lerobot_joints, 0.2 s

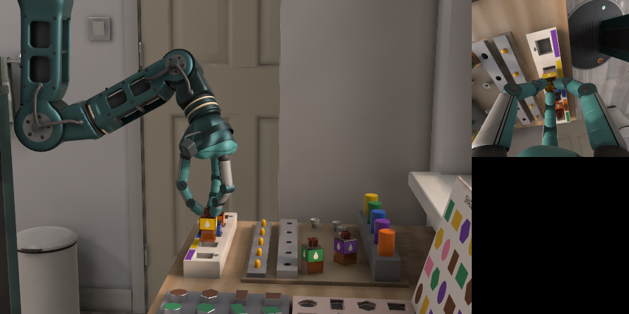R joints -3 -12 130 -27 -89 -140, 341 -38 99, 0 1 -100, -72 69 1, 14, tips 0 -15 153, 14 8 152, -13 7 152. Torso joints 704. Base. Camera 471 -1232 422, -7 98 -19, 100 7 0
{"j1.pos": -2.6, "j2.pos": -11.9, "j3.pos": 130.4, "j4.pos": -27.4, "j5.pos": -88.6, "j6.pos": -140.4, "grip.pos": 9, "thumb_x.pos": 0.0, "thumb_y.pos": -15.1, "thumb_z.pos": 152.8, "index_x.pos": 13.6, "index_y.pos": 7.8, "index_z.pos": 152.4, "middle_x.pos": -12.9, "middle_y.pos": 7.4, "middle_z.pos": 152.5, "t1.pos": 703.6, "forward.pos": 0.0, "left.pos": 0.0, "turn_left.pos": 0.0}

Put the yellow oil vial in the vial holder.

{"j1.pos": -2.6, "j2.pos": -11.9, "j3.pos": 130.4, "j4.pos": -27.4, "j5.pos": -88.7, "j6.pos": -140.4, "grip.pos": 0, "thumb_x.pos": 0.0, "thumb_y.pos": -9.1, "thumb_z.pos": 150.0, "index_x.pos": 6.9, "index_y.pos": 2.7, "index_z.pos": 149.1, "middle_x.pos": -7.1, "middle_y.pos": 3.8, "middle_z.pos": 149.6, "t1.pos": 703.6, "forward.pos": -0.2, "left.pos": 0.0, "turn_left.pos": 0.0}
